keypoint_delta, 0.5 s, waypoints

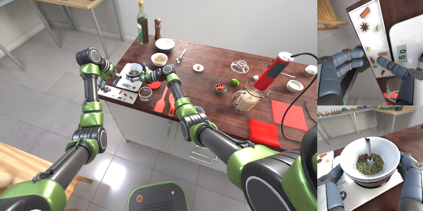R -147 637 667, -71 35 61, 65 0 76, 99, tips 0 -58 145, 12 58 147, -12 58 147. L -266 631 541, -8 99 -9, 68 12 72, 26, tips 0 22 129, 12 -21 131, -12 -21 131. Base. Head -9 56. Camera 696, 0 83 55, 100 0 0

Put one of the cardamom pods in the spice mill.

R500500500510499511491499489t500529499i500476500m500476500 L496533489501502499496498492t500499500i500500500m500500500 B500500500
